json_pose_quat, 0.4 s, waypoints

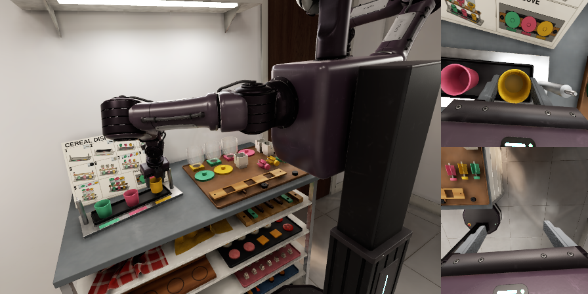R 361 -468 1210, 0 0 -100, 7 -100 0, 110. L 567 416 876, 42 7 -91, 17 -99 0, 56. Base. Camera -351 521 1355, 84 -40 -36, -46 -88 -8
{"right": {"position": [0.361, -0.468, 1.210], "rotation": [0.000, -0.999, -0.034, 0.000], "gripper": 0.110}, "left": {"position": [0.567, 0.416, 0.876], "rotation": [0.019, -0.973, -0.083, -0.217], "gripper": 0.056}, "base": [0.000, 0.000, 0.000]}

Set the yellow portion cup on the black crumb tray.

{"right": {"position": [0.361, -0.469, 1.210], "rotation": [-0.001, -0.999, -0.033, 0.001]}, "left": {"position": [0.568, 0.417, 0.873], "gripper": 0.051}}
